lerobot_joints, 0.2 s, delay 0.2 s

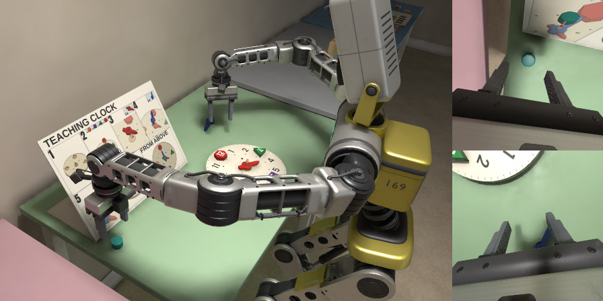R joints 101 42 -109 75 -67 83 -96, 508 -239 83, -13 17 -98, 81 58 -1, 62. L joints 100 42 -111 56 -75 82 1, 565 364 83, 0 0 -100, -20 -98 0, 62. Torso joints 297. Base. Camera 117 924 845, 24 -77 -60, -93 -35 8
{"right_j1.pos": 100.7, "right_j2.pos": 41.7, "right_j3.pos": -108.5, "right_j4.pos": 75.3, "right_j5.pos": -66.9, "right_j6.pos": 82.6, "right_j7.pos": -95.7, "right_grip.pos": 56, "left_j1.pos": 100.3, "left_j2.pos": 41.7, "left_j3.pos": -111.5, "left_j4.pos": 56.4, "left_j5.pos": -75.2, "left_j6.pos": 82.3, "left_j7.pos": 0.7, "left_grip.pos": 57, "t1.pos": 296.8, "forward.pos": 0.0, "left.pos": 0.0, "turn_left.pos": 0.0}

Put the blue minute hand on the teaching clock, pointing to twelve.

{"right_j1.pos": 100.0, "right_j2.pos": 37.0, "right_j3.pos": -114.2, "right_j4.pos": 60.5, "right_j5.pos": -72.6, "right_j6.pos": 78.5, "right_j7.pos": -78.0, "right_grip.pos": 56, "left_j1.pos": 100.2, "left_j2.pos": 41.7, "left_j3.pos": -111.5, "left_j4.pos": 56.5, "left_j5.pos": -75.3, "left_j6.pos": 82.2, "left_j7.pos": 0.7, "left_grip.pos": 57, "t1.pos": 297.6, "forward.pos": 0.0, "left.pos": 0.0, "turn_left.pos": 0.0}
